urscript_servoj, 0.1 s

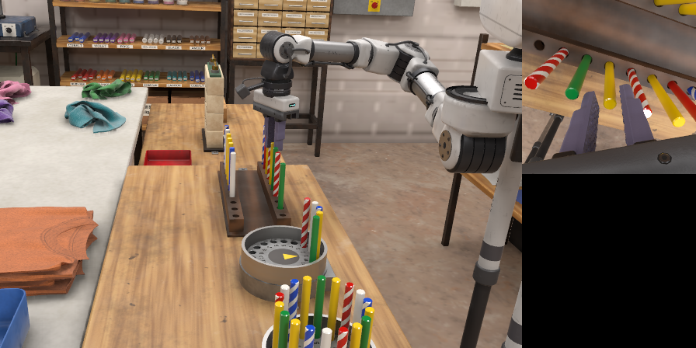R joints 75 104 -77 113 -72 96 -8, 653 -118 137, -1 -1 -100, 75 -66 0, 22. Torso joints 576. Base. Camera 463 1104 555, 16 -91 -37, -98 -19 4
servoj([1.3079, 1.8176, -1.3420, 1.9792, -1.2524, 1.6839, -0.1356])
rq_move(203)
set_torso([0.576])
set_base([0.000, 0.000, 0.0000])

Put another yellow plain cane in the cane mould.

servoj([1.3084, 1.8134, -1.3470, 1.9847, -1.2591, 1.6785, -0.1325])
